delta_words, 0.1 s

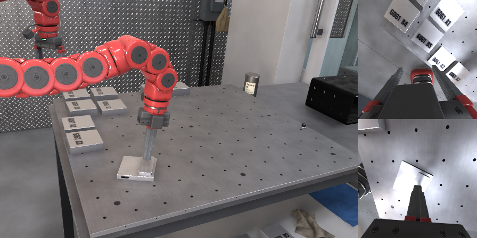R -58 477 786, -12 99 -10, 94 14 31, 0. L -426 354 1088, 0 100 0, 94 0 -34, 80. Camera 525, 3 41 91, 100 -7 0

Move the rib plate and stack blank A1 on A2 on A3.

R right 1 down 6 near 1 tipaway 0 open 1 L right 1 down 1
